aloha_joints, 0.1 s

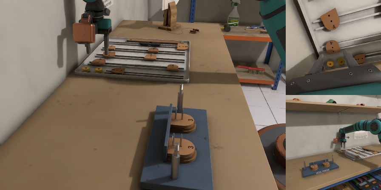R joints -2 29 70 0 80 -90, 940 28 865, 0 0 -100, -100 -2 0, 61. Camera 589 957 1213, 16 -86 -48, -98 -18 1
[-0.031, 0.504, 1.229, 0.003, 1.403, -1.566, 0.55]

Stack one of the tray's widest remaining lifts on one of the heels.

[-0.029, 0.507, 1.240, 0.002, 1.387, -1.568, 0.55]
